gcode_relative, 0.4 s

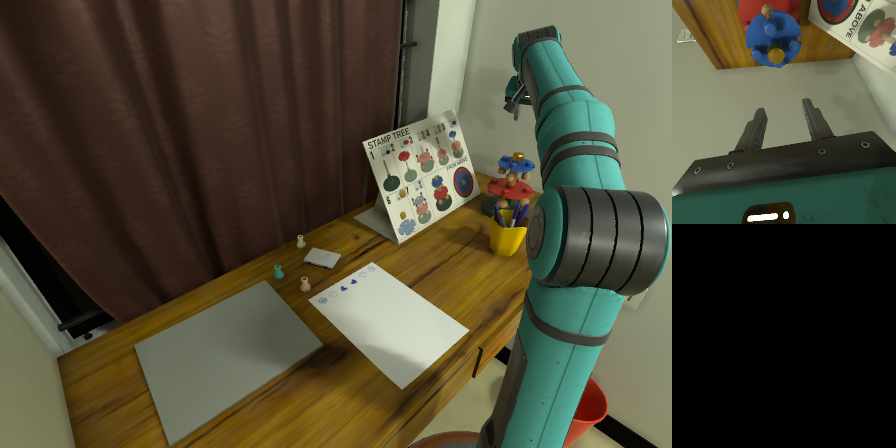R 302 -711 302, 0 -59 -81, 100 0 0, 50. Camera 119 359 617, 52 -64 -56, -79 -61 -4

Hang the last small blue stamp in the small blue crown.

M2
